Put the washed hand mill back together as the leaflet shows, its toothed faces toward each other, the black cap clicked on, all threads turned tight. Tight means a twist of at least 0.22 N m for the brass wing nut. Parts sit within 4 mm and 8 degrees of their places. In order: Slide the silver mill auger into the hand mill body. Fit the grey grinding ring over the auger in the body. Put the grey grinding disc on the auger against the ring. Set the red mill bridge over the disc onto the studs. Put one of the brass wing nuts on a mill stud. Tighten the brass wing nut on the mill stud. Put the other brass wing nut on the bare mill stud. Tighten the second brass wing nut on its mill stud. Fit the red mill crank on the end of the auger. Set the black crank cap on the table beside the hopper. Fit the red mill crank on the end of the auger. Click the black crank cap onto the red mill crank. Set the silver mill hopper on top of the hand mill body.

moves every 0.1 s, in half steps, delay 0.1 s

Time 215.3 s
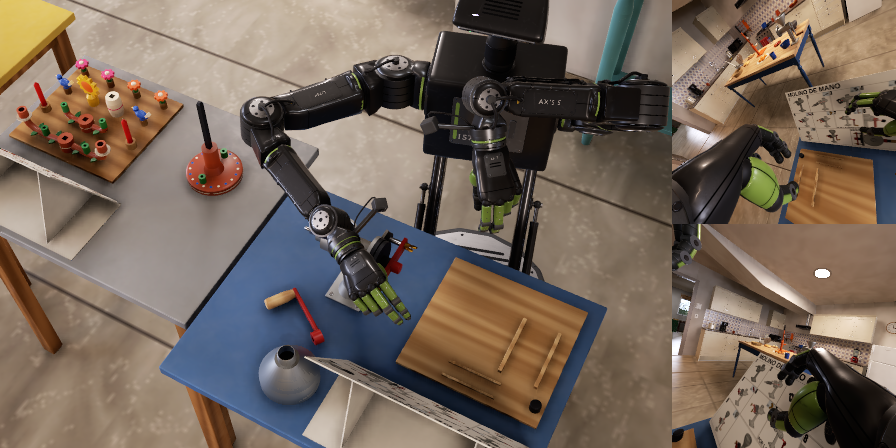C553 R522854463556565449505435424042t515518624i524575626m506575625r490540566l479539559e454836570 L558817490499600500479500598034t515478624i524429625m506429625r490460566l479461560e630783525

R603538480512506524500
R605542478512508524500
R602546475514508525500e570496417
R600552475514508523500e582488417 L502498502
R596556472516508523500e591490421
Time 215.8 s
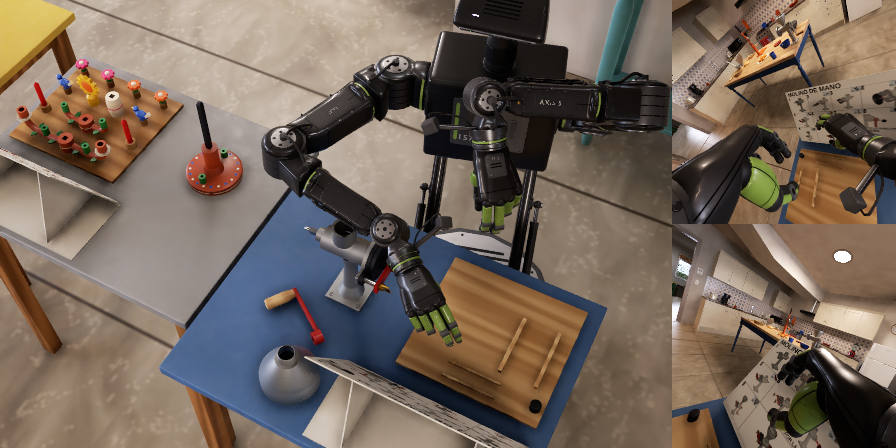C553 R546865457539580454512446417042t515518624i524575626m506575625r490540566l479539559e467838550 L558817490499600500479500598034t515478624i524429625m506429625r490460566l479461560e630783525

R595558470517510521500e603496425
R591564469517510519500
R589566469519510520500
R584570470519510520500
R582570472519508518500
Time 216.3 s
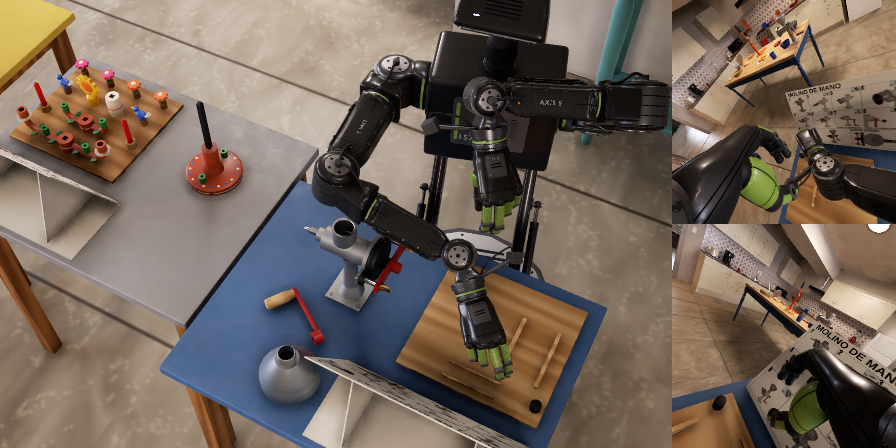C553 R570883449519592466514463408042t515518624i524575626m506575625r490540566l479539559e495837531 L558817490499600500479500598034t515478624i524429625m506429625r490460566l479461560e629783525

R578572475520508512500e622552475
R570568482519508509500e612572489
R550556491513506506500e586556499
R529536495508504503500e559532502
R511514498504502501500
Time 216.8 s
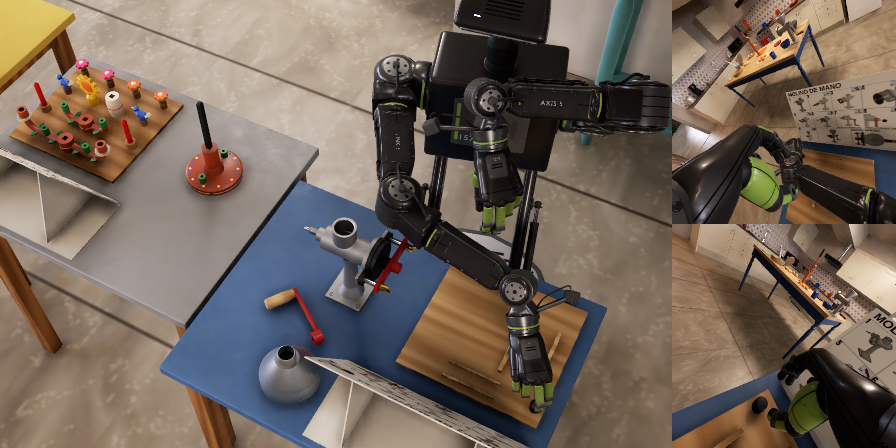C553 R589902444506598482511482402042t515518624i524575626m506575625r490540566l479539559e525849526 L559817490499600500479500598034t515478624i524429625m506429625r490460566l479461560e629783525

hold
R498500502
hold
Le495510503
R499506504
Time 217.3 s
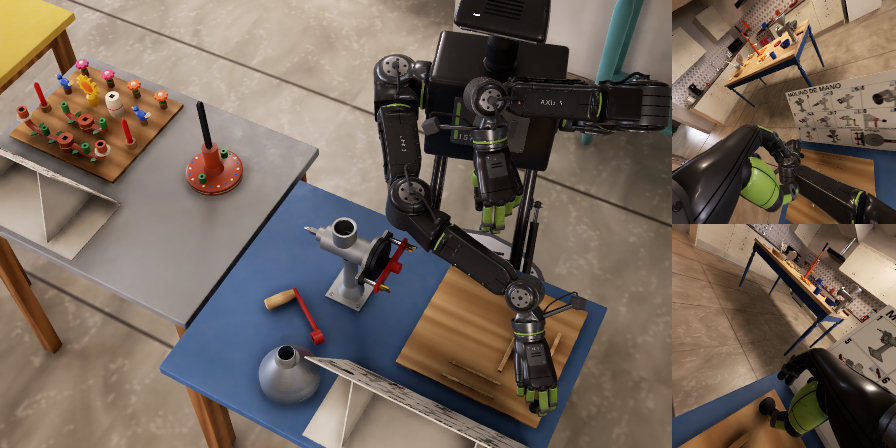C553 R591904443505599484510484402042t515518624i524575626m506575625r490540566l479539559e528850526 L558817490499600500479500598034t515478624i524429625m506429625r490460566l479461560e630783525

R497514506498502500500
R495522505
R495532505
R495532503
R500526502
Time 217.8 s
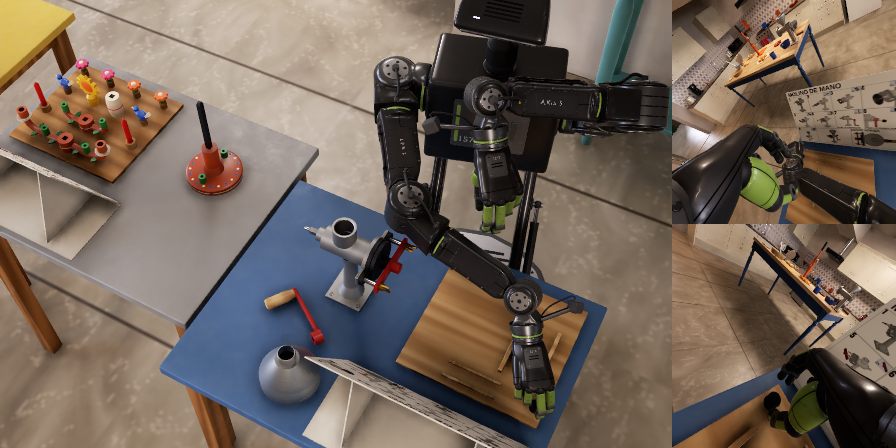C553 R590909444505598483509483402042t515518624i524575626m506575625r490540566l479539559e528854526 L559817490499600500479500598034t515478624i524429625m506429625r490460566l479461560e629784525

R499520504500500498500
R499510504
R498504502
hold
hold
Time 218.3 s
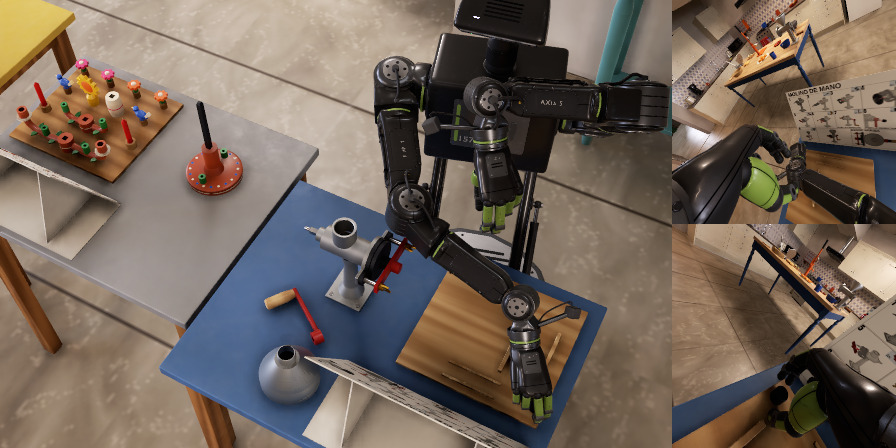C553 R590914444506598483509483402042t515519624i524575626m506575625r490540566l479539559e528856527 L559817490499600500479500598034t515478624i524429625m506429625r490460566l479461560e629784525

R500502502
Rt500504500i500494499m500495500
hold
Rt500505500i500495500m500495500
Rt500504500i500496500m500495500
Rt500504500i500496500m500495500
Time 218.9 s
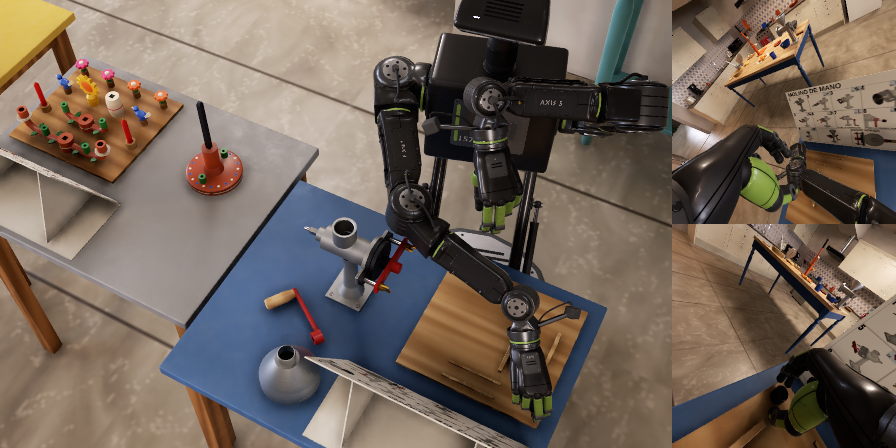C553 R590914444506598484509483402034t515521624i524570625m506570625r490540566l479539559e529857527 L558817490499600500479500598034t515478624i524429625m506429625r490460566l479461560e629784525

Rt500504500i500495500m500495500
Rt499504500i500496500m500495500
Rt499505500i500496500m500495500
Rt499505500i500496500m500495500
Rt500505500i500496500m500495500
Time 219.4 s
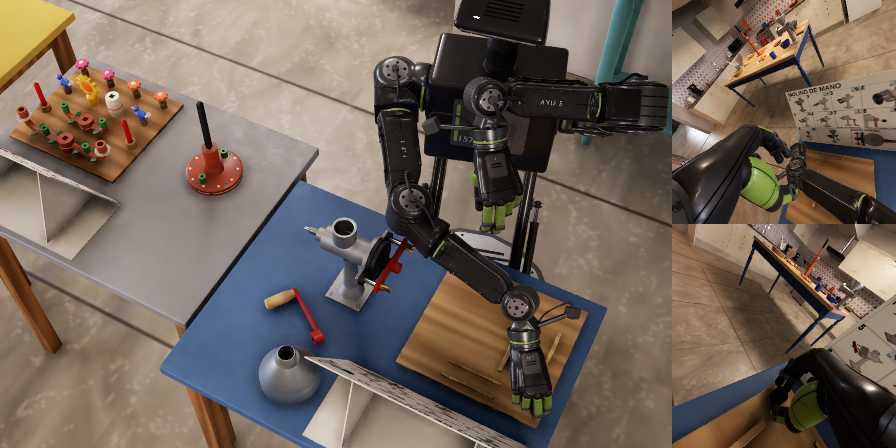C553 R590914444506598484509483402022t515526624i524563625m506562625r490540566l479539559e529857527 L559817490499600500479500598034t515478624i524429625m506429625r490460566l479461560e629784525

Rt500501500i500496500m501500500
Rt500502500i500499500m500499500
Rt501513496i499495498m500494497r500500499l500500499
Rt502524492i498490496m499488495r500500497l500500497
Rt503531488i498486495m499485493
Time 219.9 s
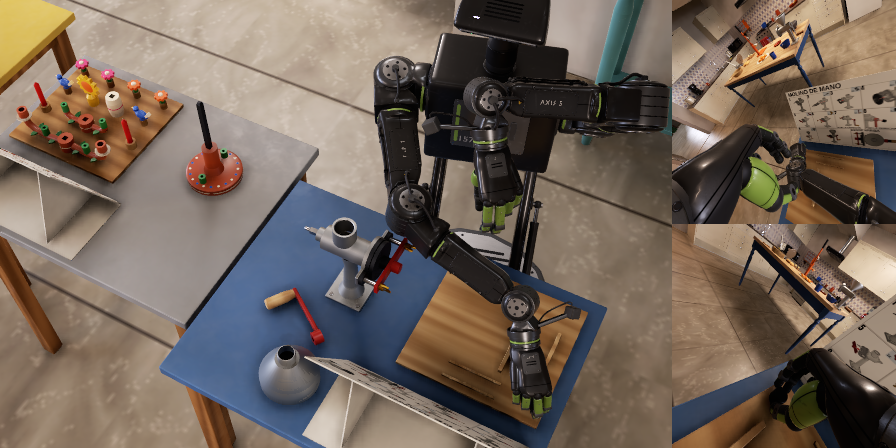C553 R590914444506598484509483402017t515528624i524560625m506560625r490540565l479539559e529857527 L559817490499600500479500598034t515478624i524429625m506429625r490460566l479461560e629784525

Rr500500497l501500497
Ri497486495r500500497l501501498
Rl501501498
Ri497486494r500500497l500500498
hold
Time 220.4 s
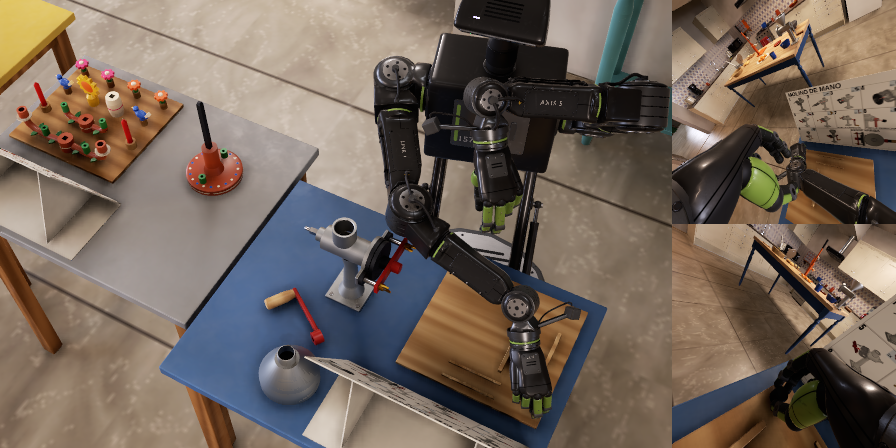C553 R590914444506598483509483402015t516530624i524560625m506559625r490540561l479540555e529857527 L559817490499600500479500598034t515478624i524429625m506429625r490460566l479461560e629784525

R500492502t502528489r500501497l500500498
R500482502
R498462502498500500500
R495440503r499501498l500501499
R485416503496500499500
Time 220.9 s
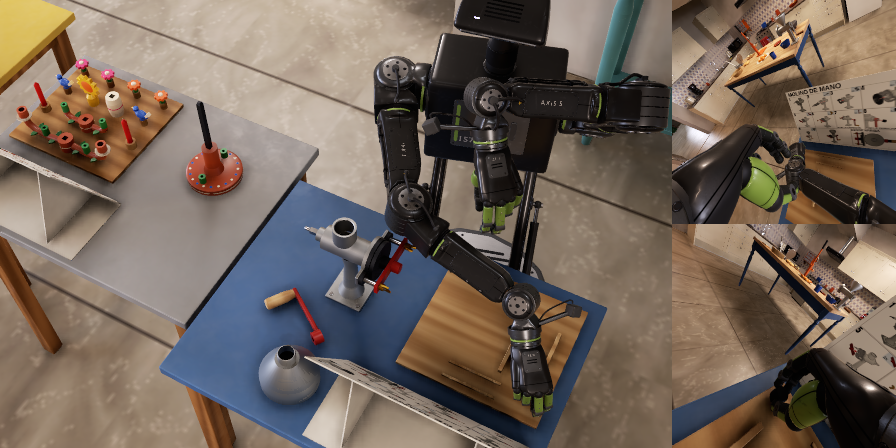C553 R590909444506598483509482402014t516530624i524560625m505559625r490541558l479540552e527853526 L559817490499600500479500598034t515478624i524429625m506429625r490460566l479461560e629784525

R474402508492498499500
R457398513487494496500r500502499l500501499
R440402518483492493500
R427410524482492489500e389476521
R421418531480492484500
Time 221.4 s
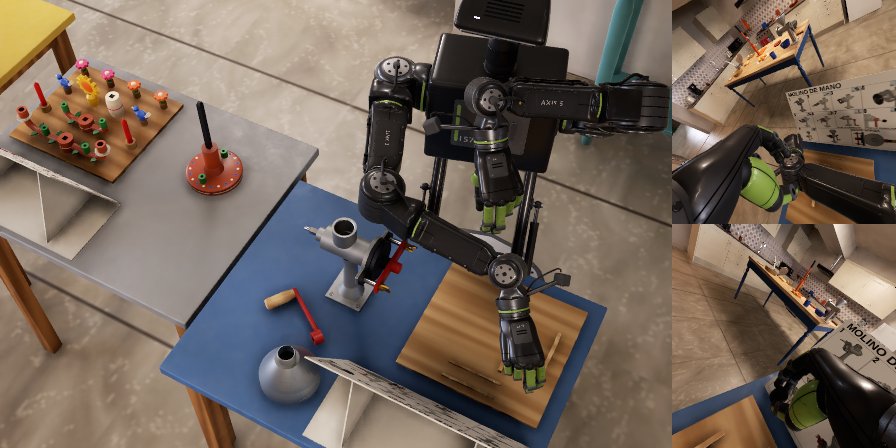C553 R580884446511595472512471405014t516530624i524560625m505559625r490543556l478542551e505841528 L559817490499600500479500598034t515478624i524429625m506429625r490460566l479461560e629784525

R414424536481490482500
R410430539481490482500
R406436538481490478500
R402442535482490476500
R398446535482490476500
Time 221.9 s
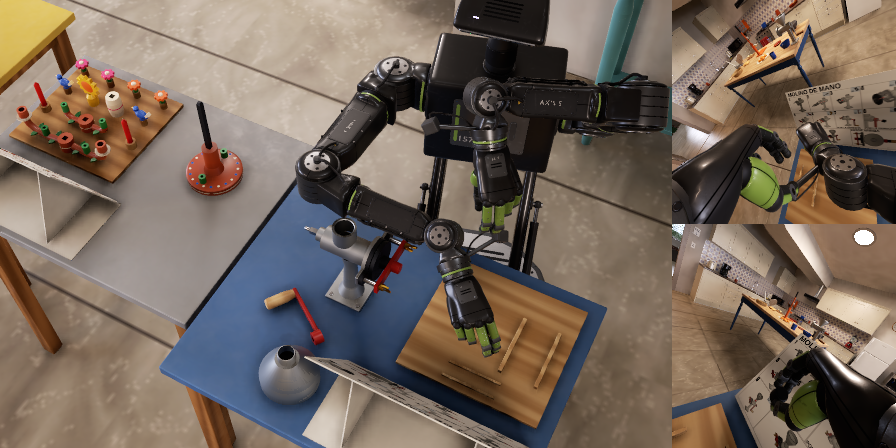C553 R559866454527587458513454412014t516530624i524560625m505559625r490543556l478542551e480841539 L558817490499600500479500598034t515478624i524429625m506429625r490460566l479461560e629784525

R397452532484492477500
R395456530486492475500
R393460528486492475500
R392466525486492475500
R397474522488494476500
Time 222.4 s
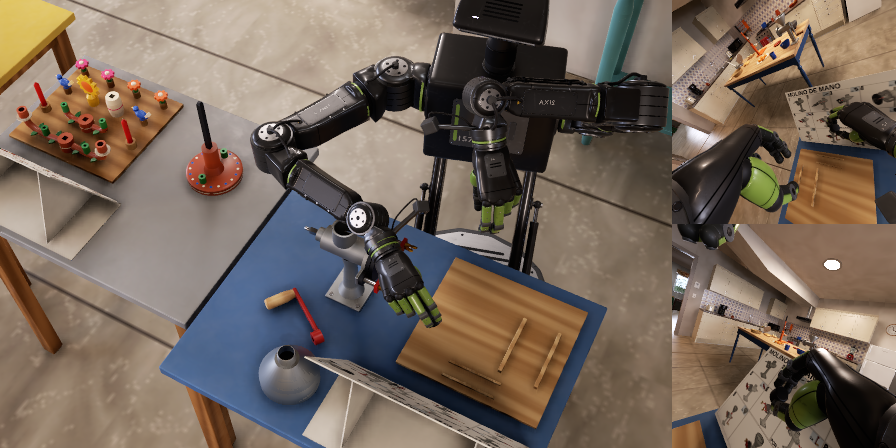C553 R532853462548571449508439421014t516530624i524560625m505559625r490543556l478542551e458843563 L558817490499600500479500598034t515478624i524429625m506429625r490460566l479461560e629784525

R414480517492496478500
R433486512495498483500
R443488510494500487500e497434530
R445492513496498487500e498464524
R424498517497498481500e495478526
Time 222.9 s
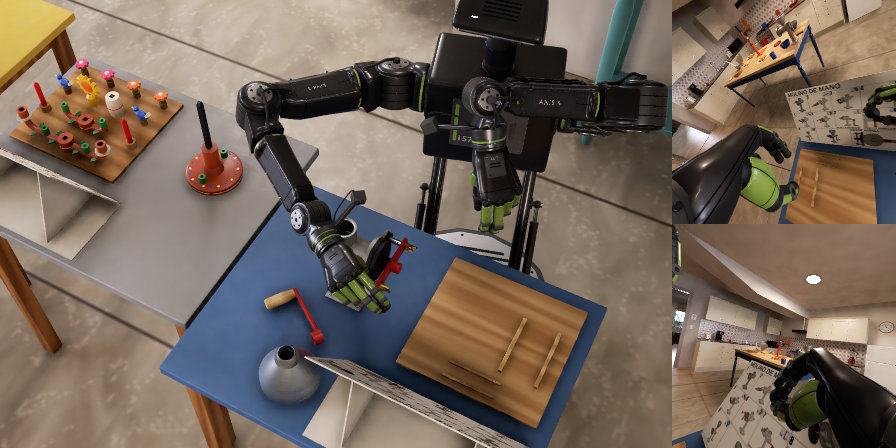C553 R510848466562557445499432427014t516530624i524560625m505559625r490543556l478542551e451829578 L558817490499600500479500598034t515478624i524429625m506429625r490460566l479461560e629784525

R400494525494498475500e490496535
R390498533495498471500t501528489e484520542
R393504540496498467500e483540540
R400510549498502465500
R408520559498504465500
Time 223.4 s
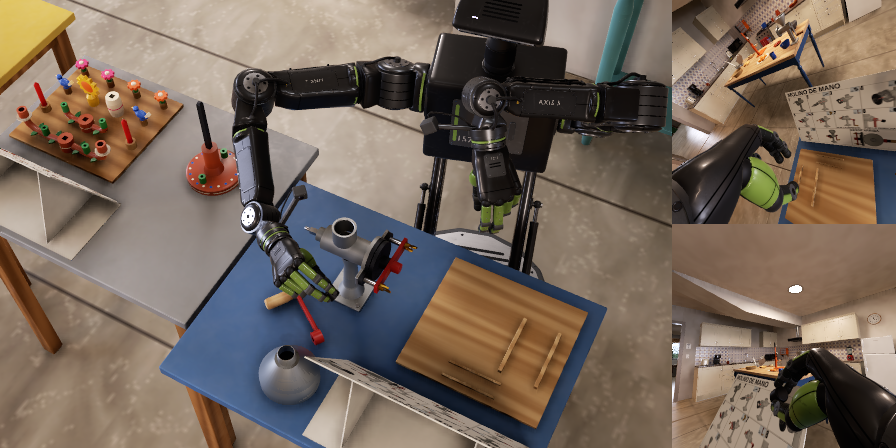C553 R484847473574538445483431430014t515530624i524559625m505559625r490543556l478542551e448831588 L558817490499600500479500598034t515478624i524429625m506429625r490460566l479461560e629784525

R420530571500504465500
R431536581500504465500
R447542590500504467500 L497506504502508502500
R463548595501504470500 L489518504503516507500
R477550597501502472500 L477538504504532511500
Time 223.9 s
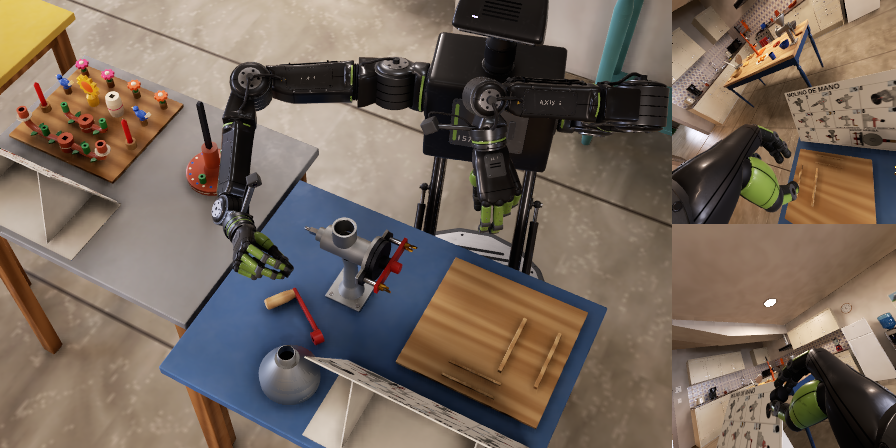C553 R463856493580513442460440431014t515530624i524559625m505559625r490543556l478542551e445840605 L557818490498600500481500598034t515478624i524429625m506429625r490460566l479461560e630784525

R488552600500502476500 L464554506505548517500
R498552601502502478500 L454566508506558523500
R504552602502500478500 L449572511504562525500
R509548599500500480500 L447574511501562529500e530574455
R512546592501500482500e508492534 L447574511501562531500e528580456
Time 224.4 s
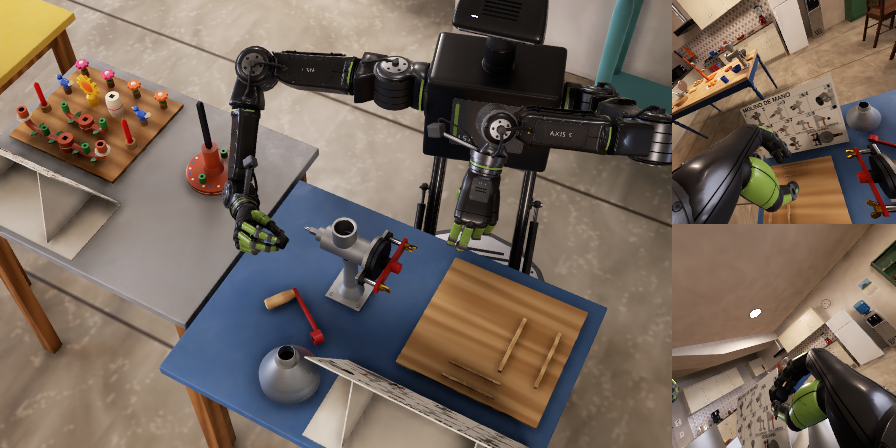C553 R460871522579494439444454431014t515530624i524559625m505559625r490543556l478542551e449845627 L545835493483598509531497595034t515478624i524429625m506429625r490460566l479461560e639800512

R517538574500500488500 L449572511499560530500
R522530557 L454566510497556530500
R520518536500498498500 L464552506496544524500
R514510523 L477534504497530518500
R510502512 L489514504498514510500
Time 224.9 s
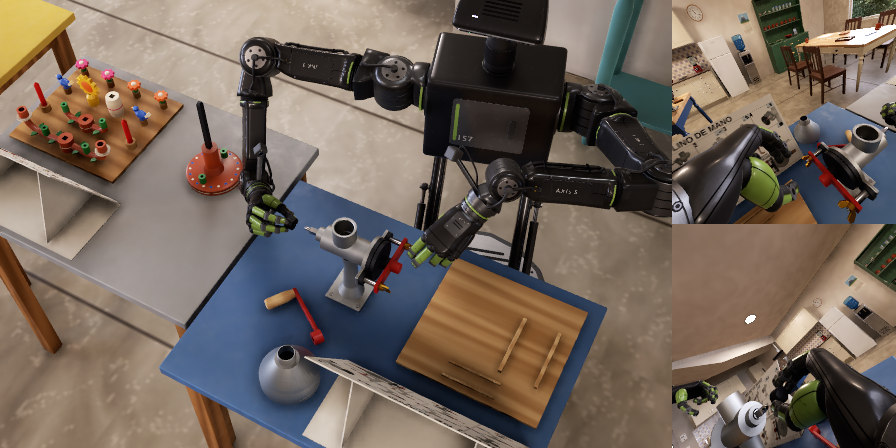C553 R464879537578488439440458432014t515530624i524559625m505559625r490543556l478542551e450843631 L533851495468593519569509572034t515478624i524429625m506429625r490460566l479461560e643818504

R505498505 L498504502499504504500
L502498502
R502498500
hold
hold
R502498500
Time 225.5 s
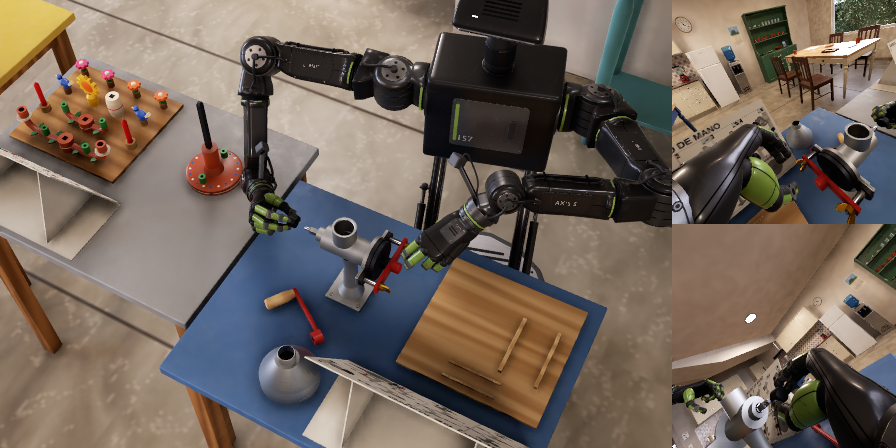C553 R465879539579488439441458431014t515530624i524559625m505559625r490543556l478542551e450843631 L531853496465592520573513567034t515478624i524429625m506429625r490460566l479461560e643822503

Ri497485494m500485492
hold
hold
R492502488503502507500
R478508474509504518500
R464514451517506531500
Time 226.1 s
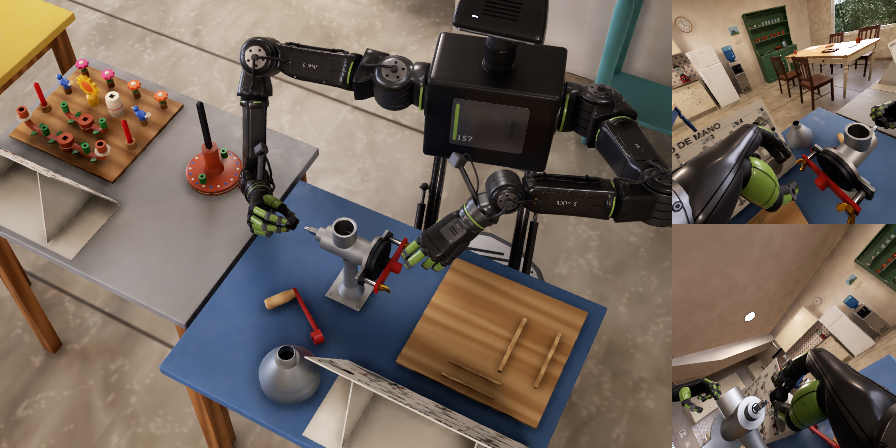C553 R463880537578492439441458431015t515530624i525559625m507559625r490543556l478542551e450843631 L531853496465592520573513567034t515478624i524429625m506429625r490460566l479461560e643822503

R455520431523510541500
R454526415530514548500 L502498500
R460530408536516551500
R466530403540520552500
R473530398542524550500
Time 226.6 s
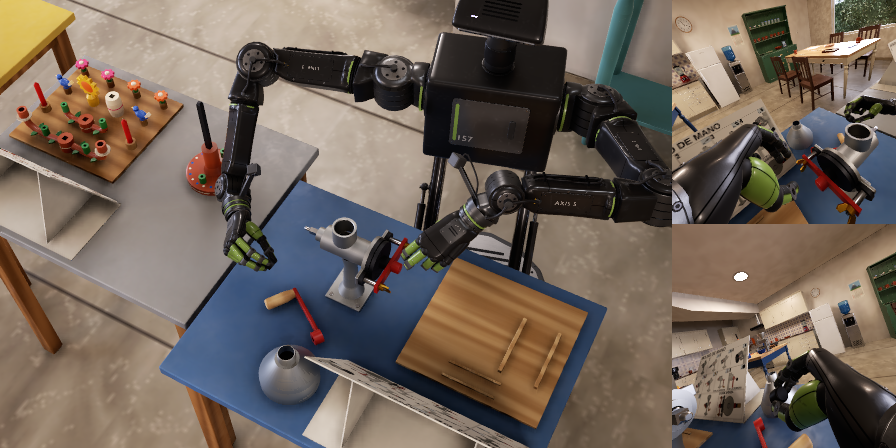C553 R450891513562543435452455424015t515530624i525559625m507559625r490543556l478542551e448844623 L531853495465592520573513567034t515478624i524429625m506429625r490460566l479461560e643822503

R477530398542526548500t503528489m499485493
R479532399545528545500
R476530404544528540500
R471526412542526538500e499476390 Le500500500
R466530415544526536500e511466370
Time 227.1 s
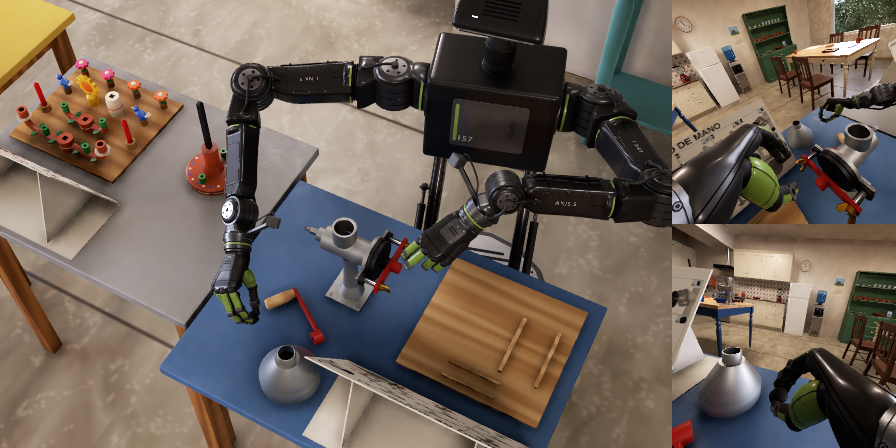C553 R442900489527581448449466421015t515530624i525559625m508560625r490543556l478542551e446844607 L531853495465592520573513567034t515478624i524429625m506429625r490460566l479461560e643822503

R461538410549530535500e527468346
R462544416547528533500e542486343
R469544432540522525500e550506367
R481542456527516517500t504529489e543522408
R493534481515508509500e526524448
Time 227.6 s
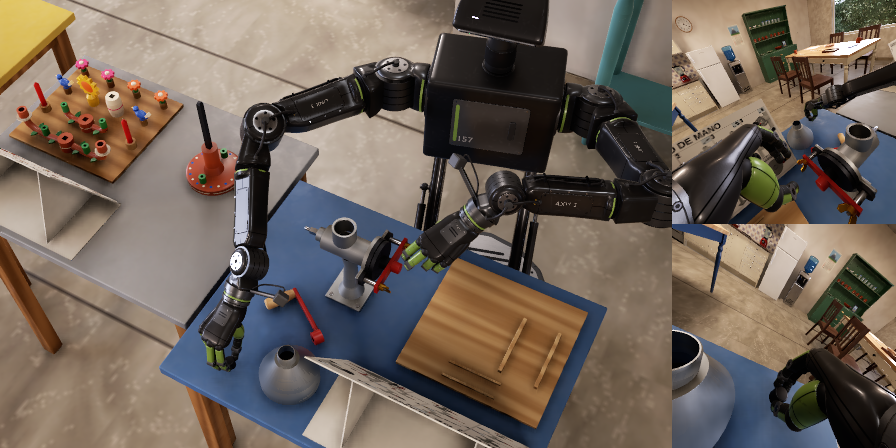C553 R431913468494598482438483423015t515530624i525559625m508560625r490543556l478542551e455840567 L531853495465592520573513567034t515478624i524429625m506429625r490460566l479461560e643822503

R499522496
R502510500
R504504503500500502500
hold
hold
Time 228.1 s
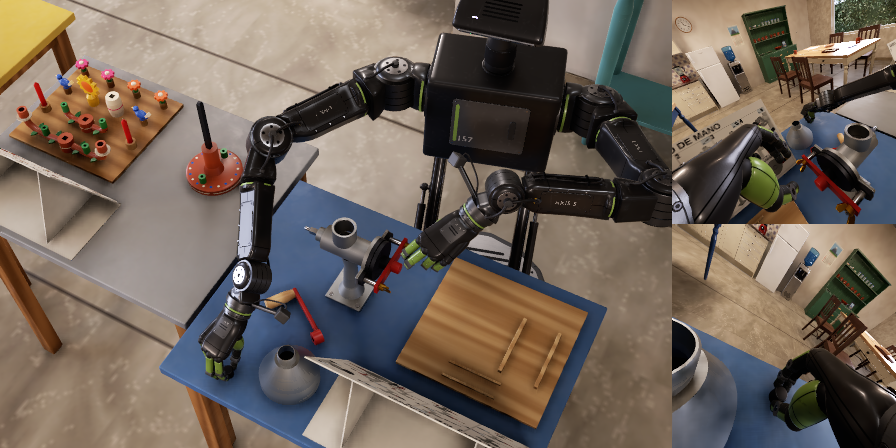C553 R430916468492598485438483424015t516530624i525559625m508559625r490543556l478542551e457842565 L531853496465592520573513567034t515478624i524429625m506429625r490460566l479461560e643821503

hold
hold
R502500500t501515496i498492498m498492497
Rt499500500i500499500m500499500 L502498502
R502498502t500498500i500502500m500502500
R504496503t500496500i500504500m501504500
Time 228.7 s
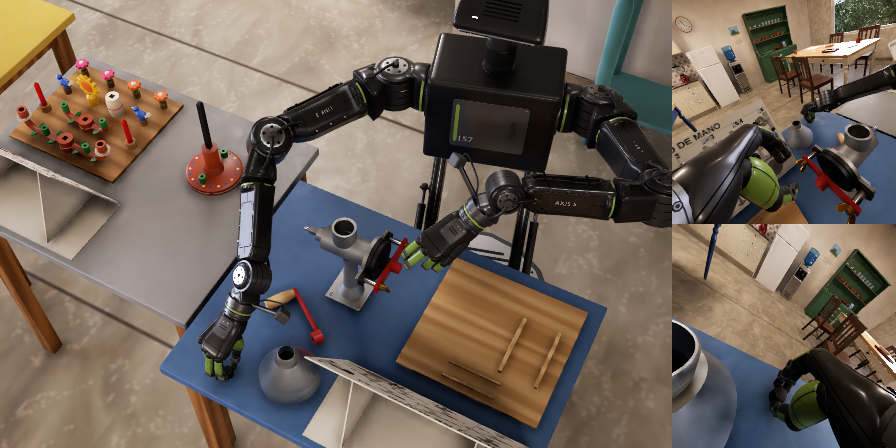C553 R430916468492599485437483424017t516528624i525560625m508560626r490543556l478542551e457842564 L531853495465592520573513567034t515478624i524429625m506429625r490460566l479461560e643821503

Rt500491499i501511499m500512499r500499502l500499501
Rt499486500i500514500m500515499r500497503l501497503
R502496502498500500500t499487500i499511500m499511500r500499505l500499504
Rt499490500r500499503l500499503
Rt499493500i499501500m499500500r500501505l500501504
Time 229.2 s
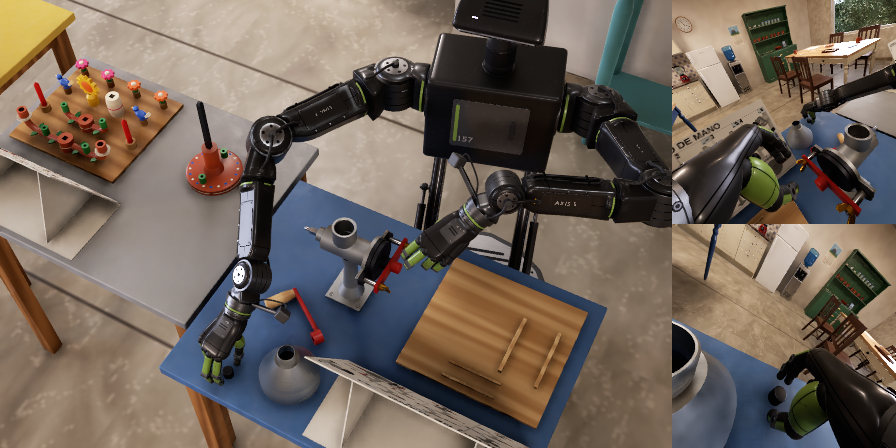C553 R430916468492598484437483424045t515516624i525575625m508576625r490541560l478540554e456842565 L531853496465592520573513567034t515478624i524429625m506429625r490460566l479461560e643821503

Rt499496500r500499505l501499504
Rr500499505l501499504
Rt499498500m499500500r500500502
Rt499499500r500500501
Rt499500501
hold
Rt500501501
Rt500501500
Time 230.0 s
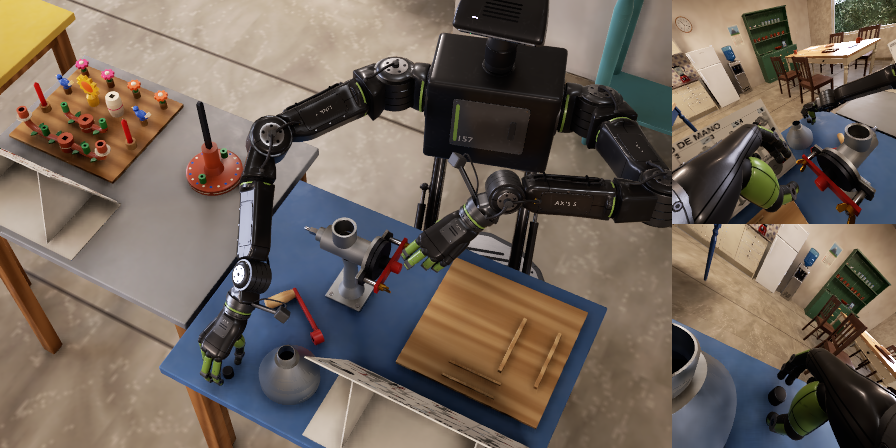C553 R430915468493598484437483424046t515515625i524576625m506575625r490540566l479539559e456842565 L531853496465592520573513567034t515478624i524429625m506429625r490460566l479461560e643821503

Rt500501500
R502498500t500502500
R502488502
R501474504t500503500
R501454506t500503500
R501442508
R503448507
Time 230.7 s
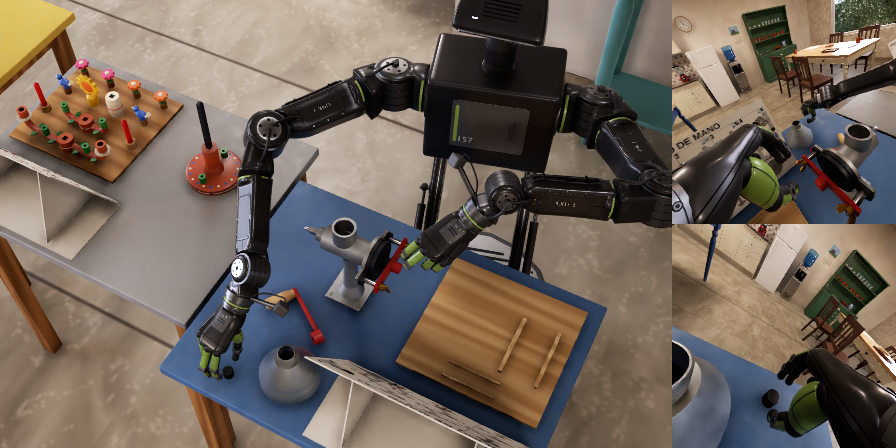C553 R430909469492598484437483424043t515518625i524575625m506575625r490540566l479539559e455840567 L530853495465592520573513567034t515478624i524429625m506429625r490460566l479461560e643821503

R503464505
R504482503 L502498500
hold
hold
hold
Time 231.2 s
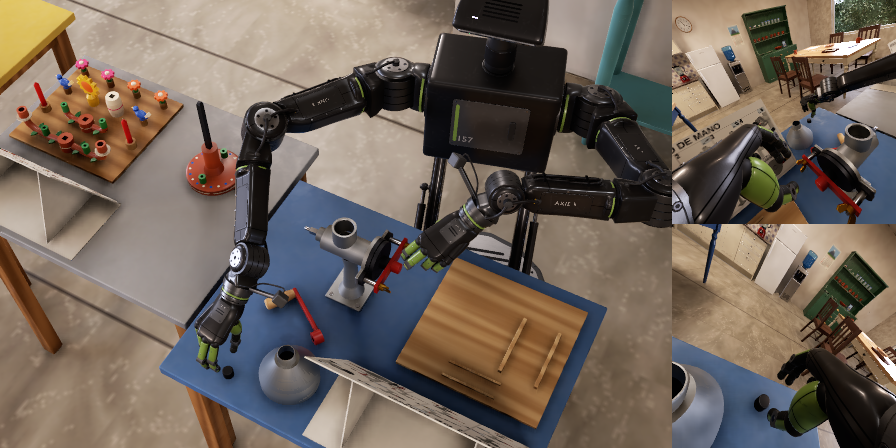C553 R430903469492598484437483424042t515518625i524575625m506575625r490540566l479539559e454837569 L530853495465592520573513567034t515478624i524429625m506429625r490460566l479461560e643821503

Rt500499500i499501501m500499500
Rt500493501i498509502m499491497
Rt500482501i496519501m499475479
Rt500475499i493525498m500470459
Rt500478497m501480459
Rt500486497i495511497m501494476
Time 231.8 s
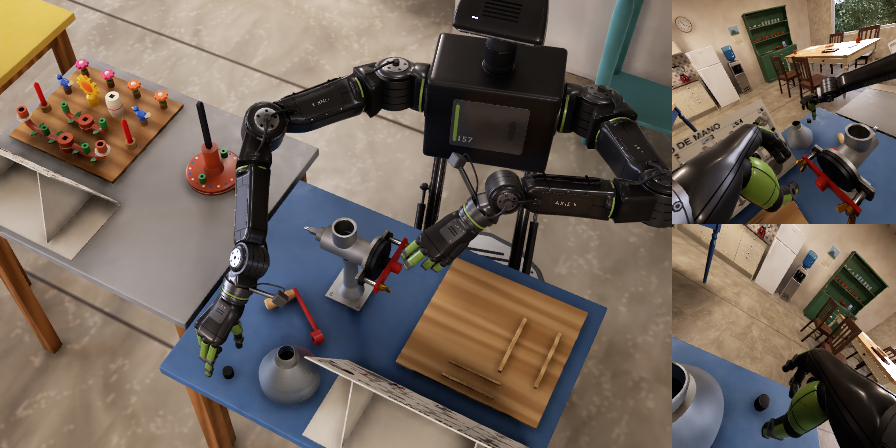C553 R430903469492598484437483424060t515498625i518599626m505546593r490540566l479539559e454837569 L530853495465592520573513567034t515478624i524429625m506429625r490460566l479461560e643821503

Rm501498491
Ri499502499m500500495
hold
hold
hold
hold
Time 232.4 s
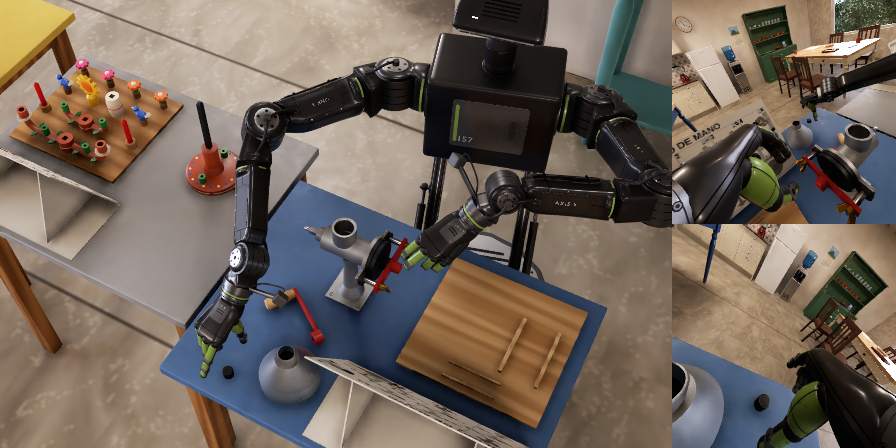C553 R430903469492598484437483424072t515488623i515605623m506543575r490540566l479539559e454837569 L530853495465592520573513567034t515478624i524429625m506429625r490460566l479461560e643821503

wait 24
R502498502503510496500t500514502i500485502
R500498502505522493500t500518502i500481502
R503498505510538490500i500484501
R506496511513554486500t500511500i500488500
R517490519513566486500t500511500i500488500
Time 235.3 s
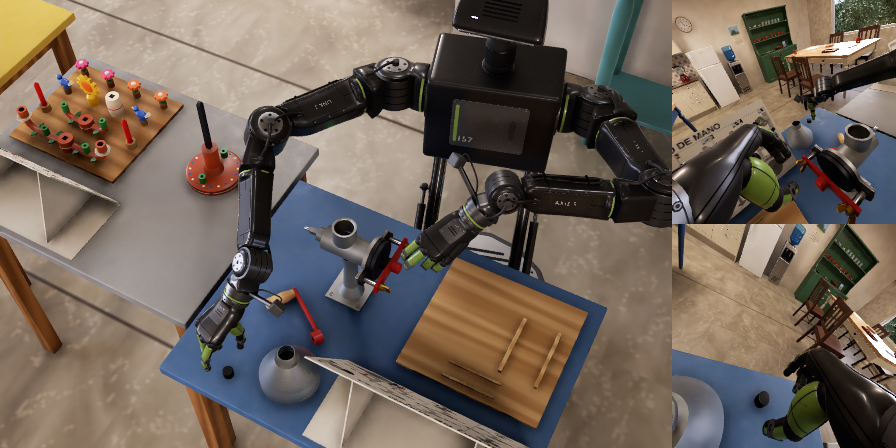C553 R430904471497600492418493443043t515506625i515585625m506543575r490540566l479539559e457836563 L530853495465592520573513567034t515478624i524429625m506429625r490460566l479461560e643821503

R525484531514570490500t500502500i500498500
R531480542515572495500t500509499i500493499m500500498r500500499l500500499
R538478551513572496500t500502500i500496500m500500499r500499500l501500500
R542478560510574500500t500503500i500496500r500500501l500500501
R547480567510574500500m500500501r500500501l500500501e520482477
